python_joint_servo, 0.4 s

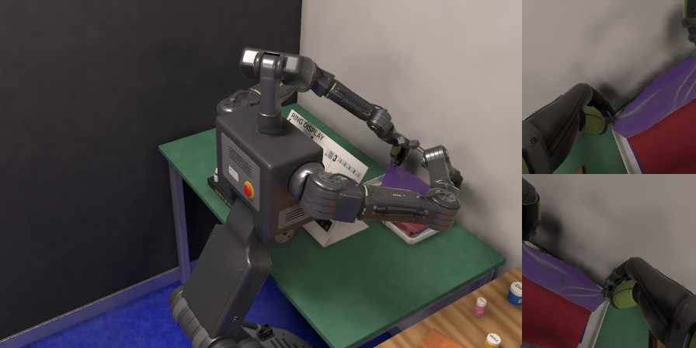R joints 75 27 -86 76 -129 56 -123, 634 -97 135, -1 11 -99, 100 6 0, 0, tips 16 40 124, 21 54 124, 5 49 121, -12 55 122, -27 57 109. L joints 96 19 -124 74 65 -43 71, 636 105 123, -1 3 -100, -100 5 1, 0, tips 15 -39 124, 22 -53 124, 4 -50 121, -13 -55 122, -27 -57 109. Torso joints 477. Base. Camera -700 -1121 1347, 43 68 -59, 85 -53 1
right.servo_j([1.311, 0.476, -1.493, 1.329, -2.245, 0.977, -2.149])
right.gripper.move(0.000)
right.move_thumb(0.016, 0.040, 0.124)
right.move_index(0.021, 0.054, 0.124)
right.move_middle(0.005, 0.049, 0.121)
right.move_ring(-0.012, 0.055, 0.122)
right.move_little(-0.027, 0.057, 0.109)
left.servo_j([1.675, 0.328, -2.157, 1.286, 1.141, -0.750, 1.246])
left.gripper.move(0.000)
left.move_thumb(0.015, -0.039, 0.124)
left.move_index(0.022, -0.053, 0.124)
left.move_middle(0.004, -0.050, 0.121)
left.move_ring(-0.013, -0.055, 0.122)
left.move_little(-0.027, -0.057, 0.109)
torso.move(0.477)
base.move(0.000, 0.000, 0.000)

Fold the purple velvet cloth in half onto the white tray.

right.servo_j([1.293, 0.489, -1.502, 1.358, -2.232, 0.995, -2.137])
right.move_thumb(0.017, 0.045, 0.122)
right.move_index(0.020, 0.047, 0.121)
right.move_middle(0.004, 0.048, 0.120)
left.servo_j([1.656, 0.337, -2.157, 1.310, 1.148, -0.759, 1.250])
left.move_thumb(0.016, -0.045, 0.123)
left.move_index(0.020, -0.048, 0.122)
left.move_middle(0.004, -0.049, 0.120)
